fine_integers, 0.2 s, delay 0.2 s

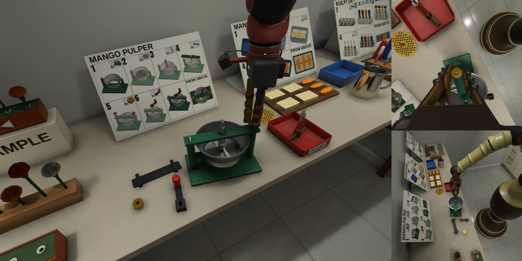R 614 -113 151, 1 0 -100, -91 41 -1, 25. Base. Camera 256 168 506, 72 -24 -65, -37 -93 -7
61446,-11251,15140,-17003,26382,-78,2529,0,0,0

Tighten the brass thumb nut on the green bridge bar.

61313,-11223,15162,-3117,31196,-57,2067,-8,4,-1
